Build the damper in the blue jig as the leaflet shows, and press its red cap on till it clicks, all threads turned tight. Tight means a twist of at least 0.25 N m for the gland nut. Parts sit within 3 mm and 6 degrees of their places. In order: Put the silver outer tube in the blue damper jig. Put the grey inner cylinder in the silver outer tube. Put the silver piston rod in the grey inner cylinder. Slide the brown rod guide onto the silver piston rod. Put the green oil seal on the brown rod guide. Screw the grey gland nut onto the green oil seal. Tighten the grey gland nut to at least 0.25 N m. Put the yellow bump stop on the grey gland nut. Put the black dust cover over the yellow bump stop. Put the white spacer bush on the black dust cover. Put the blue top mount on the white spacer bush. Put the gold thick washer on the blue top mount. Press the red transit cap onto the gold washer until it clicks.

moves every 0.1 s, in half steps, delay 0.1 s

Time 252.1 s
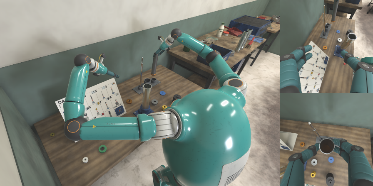C541 R538634523455583534560500580029t500477645i512523646m488524646e630616482 L461628438539567563585500447076t500547646i512454647m488454647e446624336

R483444413500486500500
R483446413498486500500
R483448413498486500500
R481450412500488500500
R480454410500488500500
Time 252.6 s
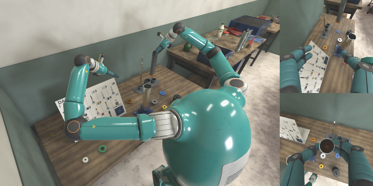C541 R533618496451583528549500587029t500477645i512523646m488524646e625607481 L461628438539567563585500447076t500547646i512454647m488454647e446624336

R480458408498488500500
R482462406498488498500
R482464408500488500500
R480468410500488500500
R483480415498488500500
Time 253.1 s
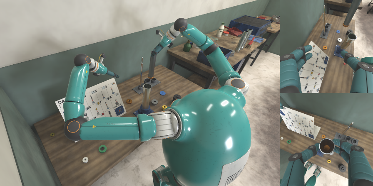C541 R528608473449583523540500592029t500477645i512523646m488524646e618600479 L461628438539567563585500447076t500547646i512454647m488454647e446624336

R484492423500490500500
R488502435500492500500
R491504447500494500500
R493504463
R495500476
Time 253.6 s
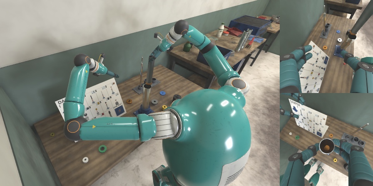C541 R523607453447583518532500595029t500477645i512523646m488524646e610597476 L461628438539567563585500447076t500547646i512454647m488454647e446624336

R498496486
hold
hold
R500498500
hold
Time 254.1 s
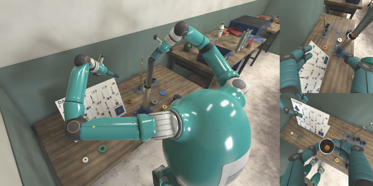C541 R523607450447583518532500595029t500477645i512523646m488524646e608596475 L461628438539567563585500447076t500547646i512454647m488454647e446624336

hold
hold
R500500500
R498502500
R498502502
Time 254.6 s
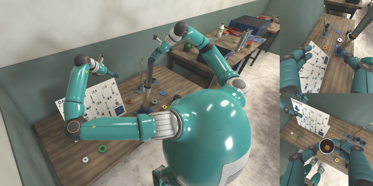C541 R522607450447583518532500595029t500477645i512523646m488524646e608596475 L461628438539567563585500447076t500547646i512454647m488454647e446624336

R498502502
R498502502
R498500500
R498500500
R500508500
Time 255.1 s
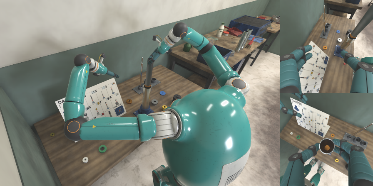C541 R521609450447583518532500595029t500477645i512523646m488524646e608597475 L461628438539567563585500447076t500547646i512454647m488454647e446624336

R500516500
R500524498
R498530496502498498500
R497536494501498496500
R497538494502500498500t500523491i500481493m500479492
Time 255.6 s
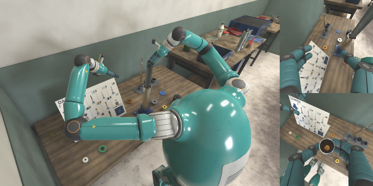C541 R521614450448583518531499595029t500477645i512523646m488524646e608600476 L461628438539567563585500447076t500547646i512454647m488454647e446624336

R498548496
R499558496
R502568498500500498500
R502576498
R502580498
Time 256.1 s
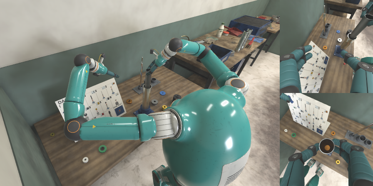C541 R520630450449584519532497595029t500477645i512523646m488523646e608608478 L461628438539567563585500447076t500547646i512454647m488454647e446624336

R502578498
R502564498
R502550498
R502534498
R502524500
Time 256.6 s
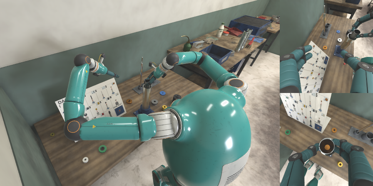C541 R520649450449584519531497595029t500477645i512523646m488523646e610620479 L461628438539567563585500447076t500547646i512454647m488454647e446624336

R500510500
hold
hold
R502500500t500518494i500486496m500484495
Rt500506499i500495499m500495499
Rt500499500i500501500m500501500
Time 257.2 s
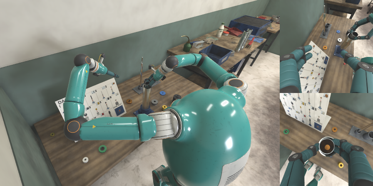C541 R520653450449584519531497595030t500476645i512523646m488523646e610622480 L461628438539567563585500447076t500547646i512454647m488454647e446624336

Rt500498500i500502500m500502500
Rt500498499i500503500m500504500
R500500500t500494500i500507500m500506500
Rt500489500i500511500m500510500
Ri500510500m500510500
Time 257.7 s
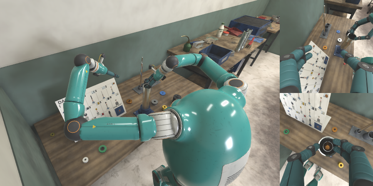C541 R520653450449584519531497595036t500473645i512526646m488527646e610622480 L461628438539567563585500447076t500547646i512454647m488454647e446624336

Rm500511500
Rm500510500
Rm500510501
Rm500510501
R504500501m500510501
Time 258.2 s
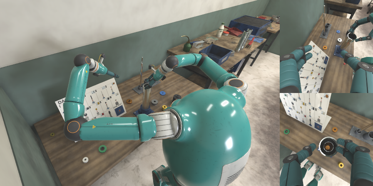C541 R520653449449584519531497595054t500463646i512535646m488533646e610622480 L461628437539567563585500447076t500547646i512454647m488454647e446624336

R512486498m500510501
R520470499500500502500m500508501
R528456511501498506500m500498500
R532456528501496510500m500494500
R524478559502494518500
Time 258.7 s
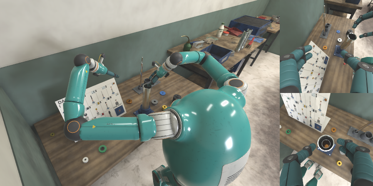C541 R526644452445582519530498595057t500463646i512535646m488540647e618618481 L461628437539567563585500447076t500547646i512454647m488454647e446624336

R511504589503492526500
R507516602504492528500
R507516602504492528500
R505514602504492528500
R505516602504492528500
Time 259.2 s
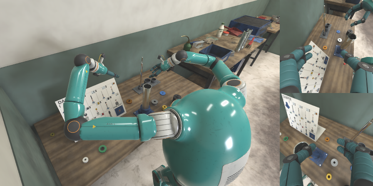C541 R528646476428567517523501597055t500463646i512535646m488537647e638628482 L461628438539567563585500447076t500547646i512454647m488454647e446624336

R505516602506492530500
R505516604506492530500
R505516604506492528500
R505516604506494528500
R501518605506494530500
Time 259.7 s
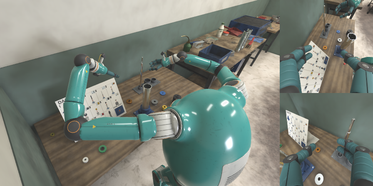C541 R529650504412546512514502599055t500463646i512535646m488536647e651639478 L461628438539567563585500447076t500547646i512454647m488454647e446624336

R497520599506492530500
R484526583506492528500
R471530560505494526500
R466530533505496520500
R469524512504498514500
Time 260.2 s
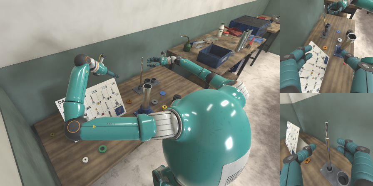C541 R525657526403522506507501600055t500463646i512535646m488537647e641656475 L461628438539567563585500447076t500547646i512454647m488454647e446624336

R482512504
hold
hold
hold
R488510500t500504500i500496500m500496500
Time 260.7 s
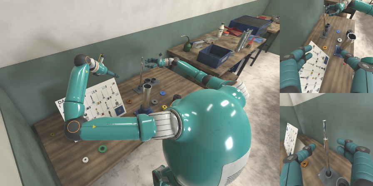C541 R522659527402517506506500600055t500463646i512535646m488536647e634660473 L461628438539567563585500447076t500547646i512454647m488454647e446624336

R476516501t500505500i500495500m500495500
R470518500t500505500m500495500
R470518502t500502500i500499500m500498500
R474516501t500507498i500495499m500494499
R478514501t500502500i500498500m500498500
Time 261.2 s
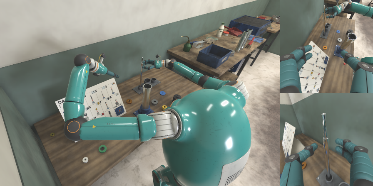C541 R515663527402517506506500600046t500468646i512531646m488532647e628662473 L461628438539567563585500447076t500547646i512454647m488454647e446624336

R486510502t500506499i500495499m500495499
Rt500497501i500501501m500501501
Rm500501500
hold
Rt500504500i500496500m500495500
Ri500495500m500495500
Rt500505500i500494500m500495500
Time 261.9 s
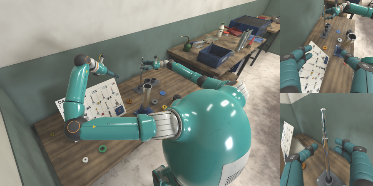C541 R513665527402518506506500600043t500470646i512529647m488529647e625662472 L461628438539567563585500447076t500547646i512454647m488454647e446624336

Rt500505500i500495500m500495500
Rt500505500i500495500m500495500
Rt500505500i500495500m500495500
Rt500505500i500495500m500495500
Rt500505500i500495500m500495500
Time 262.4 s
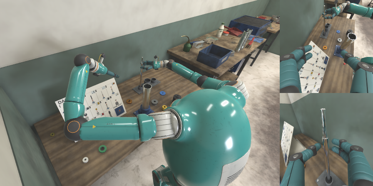C541 R513665527402518506506500600026t500478645i512521647m488521647e625662472 L461628438539567563585500447076t500547646i512454647m488454647e446624336

Rt500505500i500495500m500495500
Rt500505500i500495500m500495500
Rt500505500i500494500m500495500
Rt500505500i500494500m500495500
Rt500501500i500499500m500499500
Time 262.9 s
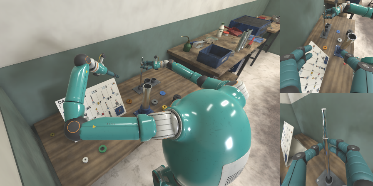C541 R513665527402518506506500600013t500484646i512514647m488515647e625662472 L461628438539567563585500447076t500547646i512454647m488454647e446624336

Rt500510496i500493497m500493497
Rt500519491i500486494m500486494
Rt500525486i500481491m500481491
R500498500t500524487
R500490500i500481491m500481491
R500478500
R498456500
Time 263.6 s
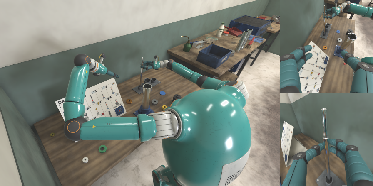C541 R513665527402518506506501600009t500487645i512513647m488514646e625662472 L461628438539567563585500447076t500547646i512454647m488454647e446624336

R500438498
R501426496
R501418492
R500412488500496502500
R502410482500494500500
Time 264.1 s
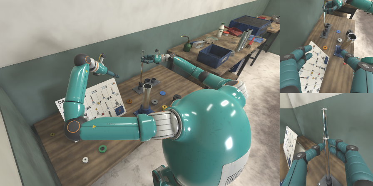C541 R513648526402518506506500600009t500487645i512513647m488514646e628653476 L461628438539567563585500447076t500547646i512454647m488454647e446624336

R503406473500494500500
R506404467500494500500
R507408459500492500500
R506410453500492502500
R505418447500492502500
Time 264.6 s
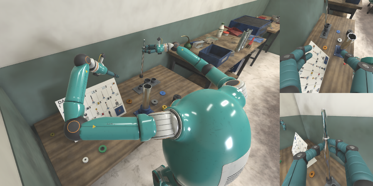C541 R514623518402518500500500600009t500487645i512513647m488514646e630640480 L461628438539567563585500447076t500547646i512454647m488454647e446624336

R507424441500492500500
R507430433500490500500
R509440426500490500500
R510448420500492500500
R511456414500492500500
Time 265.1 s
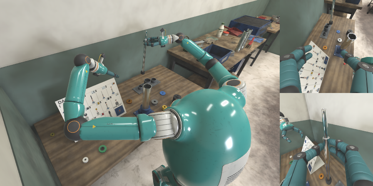C541 R516603501402518492492500600009t500487645i512513647m488514646e634630482 L461628438539567563585500447076t500547646i512454647m488454647e446624336

R512462408498492500500
R512468406498492500500
R512470404500490502500
R512474406500492500500
R511484410500492500500
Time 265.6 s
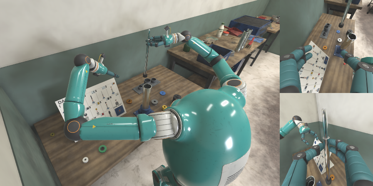C541 R519593473403517485485500599009t500487645i512513647m488514646e640622482 L461628438539567563585500447076t500547646i512454647m488454647e446624336

R510494418500492500500
R509504432500494500500
R507506445500496500500
R505504461
R503500473500498500500
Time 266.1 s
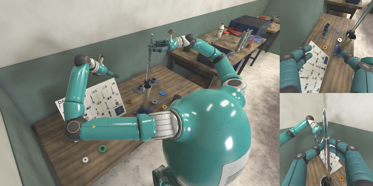C541 R521592455403517481480500598009t500487645i512513647m488514646e642619481 L461628438539567563585500447076t500547646i512454647m488454647e446624336

R502500486
R501500494
R502498498
hold
hold
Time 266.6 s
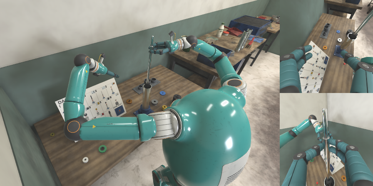C541 R522593451404517480480500598009t500487645i512513647m488514646e642618481 L461628438539567563585500447076t500547646i512454647m488454647e446624336

Rt500522489i500480490m500480491
hold
R500502500
R500506500
R502510502
R502510502
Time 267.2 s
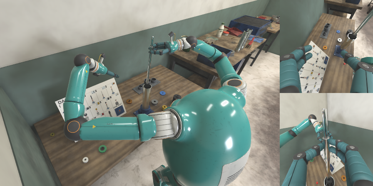C541 R521594451404518480479500598009t500487645i512513646m488513646e642619481 L461628438539567563585500447076t500547646i512454647m488454647e446624336

R502510502
R502512502
R502510504
R502508502
R500508500
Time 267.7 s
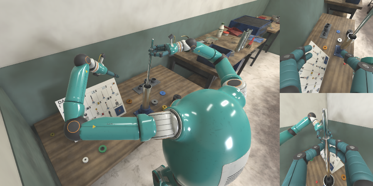C541 R522598452404517480479500598009t500487645i512513646m488514646e643622481 L461628438539567563585500447076t500547646i512454647m488454647e446624336

R500512500
R500514500
R502512500
R502506498
hold
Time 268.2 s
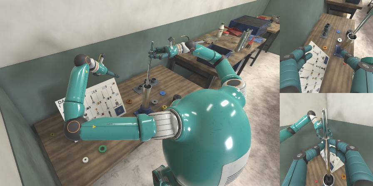C541 R522601452404518480479500598009t500487645i512513646m488513646e644623481 L461628438539567563585500447076t500547646i512454647m488454647e446624336

hold
hold
R500498500
hold
R500500500
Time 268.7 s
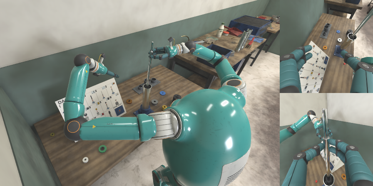C541 R522601452404518480479500598009t500487645i512513646m488513646e644624481 L461628438539567563585500447076t500547646i512454647m488454647e446624336

R500502500
R500502500
R500502500
hold
R502500500
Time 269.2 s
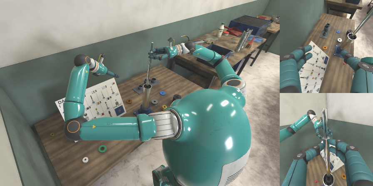C541 R522602452404518480479500598009t500487645i512513646m488513646e644624481 L461628438539567563585500447076t500547646i512454647m488454647e446624336

R502504500e506496499
R500508500
R500510500
R502508500
R502504500
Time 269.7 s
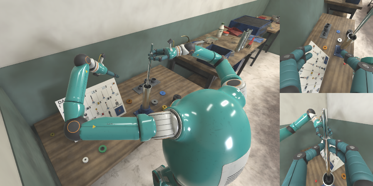C541 R522604452404518480479500598009t500487645i512513646m488513646e645624481 L461628438539567563585500447076t500547646i512454647m488454647e446624336

hold
hold
R498510498
R498524498
R500536498
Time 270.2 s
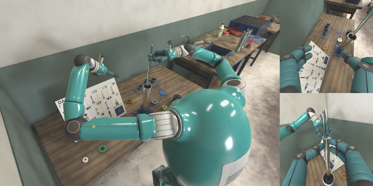C541 R522607452404518480479500598009t500487645i512513646m488513646e645625481 L461628438539567563585500447076t500547646i512454647m488454647e446624336

R500542498
R500558500
R502572500
R502582498
R500584498
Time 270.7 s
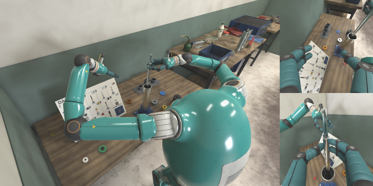C541 R522623452404518480480500598009t500487645i512513646m488513646e647635480 L461628438539567563585500447076t500547646i512454647m488454647e446624336

R500582498e512546486
R502580498e512542486
R502570498e510538487
R502558500e507532489
R500538500e505518491
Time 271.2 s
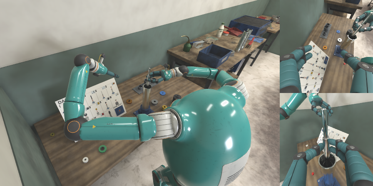C541 R522646452404518480479500598009t500487645i512513646m488513646e651649475 L461628438539567563585500447076t500547646i512454647m488454647e446624336

R500526500e503512494
R500508498e502504498
Rt500521490e500502500
R500498500
hold
R502500500t500516493i500485493m500484493 L502500502t500496500i500504500m500503500
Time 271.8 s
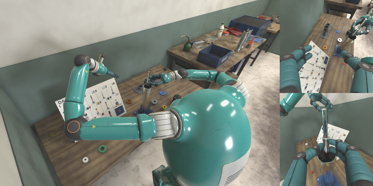C541 R521650452404518480479500598009t500487645i512513646m488513646e651651475 L461628438539567563585500447076t500547646i512454647m488454647e446624336

Rt500506498i500495498m500495498 L512504517498498500500i500503500m500502500
Rt500499500i500501500m500501500 L523510535492498503500t500489499i500508499m500507499
Rt500498500i500502500m500502500 L531518554489498505500t500498500i500502500m500501500
Rt500497500i500503500m500503500 L539522570487496508500t500491499i500507499m500508499
Rt500497500i500504500m500504500 L546526579485494508500t500503500i500498500m500499500
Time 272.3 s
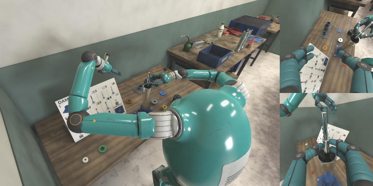C541 R522650452404518480479500598014t500484646i512515647m488515647e652651475 L466631447537572559586499448064t500540645i512460646m488458647e445625345

Rt500488500i500512500m500512500 L551530584483494508500t500503500
Rt500486500i500515500m500514500 L549538582481494510500m500497500
R502500502i500512500m500511500 L546546579481494510500
R519496504 L543556571481494510500
R539492509500502498500 L539568566479494511500
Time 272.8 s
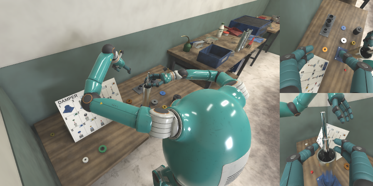C541 R523650452404518480479500598043t500469646i512529647m488530647e653650475 L480644471526585545589497454067t500543645i512458646m488458646e452625378

R561490520499504496500 L533578554479492513500
R573490531499504492500e577418490 L528588543479492513500
R570492545500510482500e571408487 L518594530481494510500
R562494557498516472500e556418483 L511600521481494508500
R558498561498518468500e544430480 L505600511483494508500
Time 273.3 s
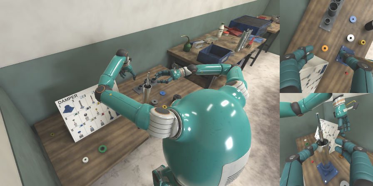C541 R540648461405528486486502599044t500469646i512530647m488530647e669635472 L486666481516594530591497459067t500543645i512458646m488458646e461629392

R559502565500518466500e538438479 L503602506483494510500
R559512567500518468500e530450480 L502604502483494510500
R559518565498518468500 L502600502483496508500
R554530560498520466500 L502606502483496508500
R548530556500520468500 L501598504483494508500
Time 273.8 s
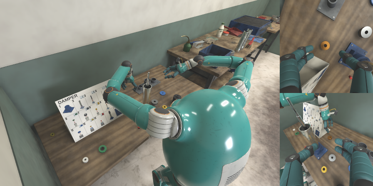C541 R556651479417555501505505600044t500469646i512530647m488530647e679619467 L486695481507599513593498464067t500543645i512458646m488458646e469639400

R545538551500518468500 L500590502485494508500
R543546549500518468500 L500578502487496508500
R538546544500518470500 L500560502491498507500
R533544538499516474500 L500542502495498505500
R526534531499512480500 L500522500
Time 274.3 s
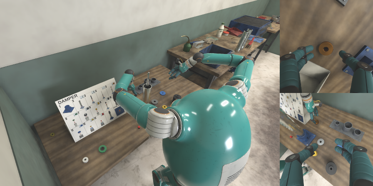C541 R569663493437577514524502597044t500469646i512530647m488530647e678617467 L486717482500600501595500468067t500543645i512458646m488458646e480646408

R519526520500508486500
R509512511501504492500 L500500500500500500500
hold
R500500500
hold
hold
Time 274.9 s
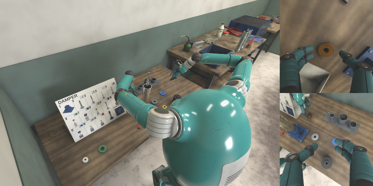C541 R572668497445582517529500596044t500469646i512530647m488530647e677617468 L486718482500600500595500469067t500543645i512458646m488458646e482647408

hold
hold
L500500502
hold
L500500500
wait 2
L497516494
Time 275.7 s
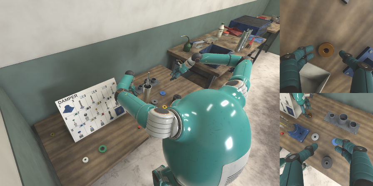C541 R572668497445582517529500596044t500469646i512530647m488530647e677617468 L486718482500600500595500469067t500543645i512458646m488458646e482647409

L495532489
L495538491
L498534498
L500520500
hold
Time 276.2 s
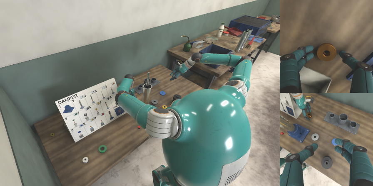C541 R572668497445582517529500596044t500469646i512530647m488530647e677617468 L485726480500600500595500469067t500543645i512458646m488458646e483651408

L500500500
hold
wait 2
Lt500491500i500509500m500508500
Lt500488500i500512500m500512500
Lt500488500i500512500m500512500
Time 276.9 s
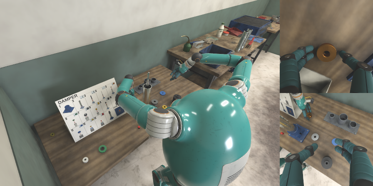C541 R572668497445582517529500596044t500469646i512530647m488530647e677617468 L485727480500600500595500469065t500541645i512459646m488459646e483651408

Lt500497500i500502500m500503500
Lt500495499i500503500m500502500
Lt500488496i500508498m500507498
Lt500479494i500515497m500514497
Li500515496m500514496
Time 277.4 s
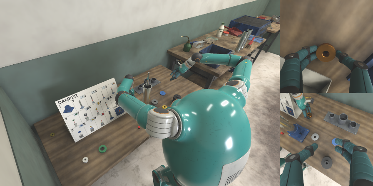C541 R572668497445582517529500596044t500469646i512530647m488530647e677617468 L485727480500600500595500469044t500530644i512469646m488469646e483651408

L500490500t500479494i500518496m500517496
L500472500
L500448502i500519496
L503430506i500518496
L509416511
